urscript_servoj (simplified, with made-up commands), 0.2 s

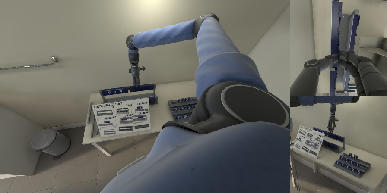R joints 86 60 -105 98 -73 -1 -21, 707 -463 227, -5 4 -100, -85 51 7, 0, tips 0 -10 175, 15 10 177, -15 9 178. Torso joints 883. Base. Head -41 52. Camera 114 -58 951, 46 -40 -79, -65 -76 0
servoj([1.5093, 1.0396, -1.8284, 1.7097, -1.2821, -0.0152, -0.3651])
rq_move(255)
set_thumb([0.000, -0.010, 0.175])
set_index([0.015, 0.010, 0.177])
set_middle([-0.015, 0.009, 0.178])
set_torso([0.883])
set_base([0.000, 0.000, 0.0000])
set_head([-0.7132, 0.9051])

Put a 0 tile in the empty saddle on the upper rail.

servoj([1.5039, 1.0380, -1.8293, 1.7086, -1.2769, -0.0247, -0.3649])
set_thumb([0.000, 0.020, 0.157])
set_index([0.015, -0.016, 0.164])
set_middle([-0.015, -0.016, 0.165])
set_base([0.000, 0.000, 0.0003])
set_head([-0.7105, 0.9050])
